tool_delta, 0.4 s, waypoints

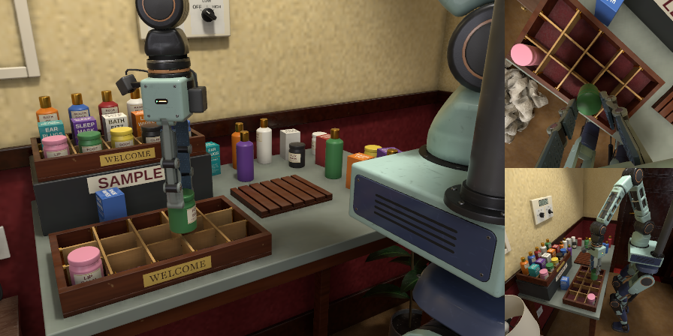R -124 258 640, 0 100 0, 12 0 99, 44. Base. Camera 1192, -1 33 94, 100 2 0

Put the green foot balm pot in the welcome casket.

R552445500500501585496 B500500500
